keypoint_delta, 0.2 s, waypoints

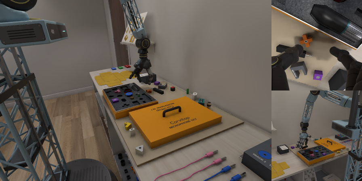R 33 388 1100, -2 100 0, -72 -1 70, 65, tips 0 -45 176, 30 125 157, 0 43 178, -30 123 158. Base. Camera 1242, -3 39 92, 100 9 0

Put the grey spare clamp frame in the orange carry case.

R558500520513500506491500494t500499500i500500500m500500500r500501499 B500500500
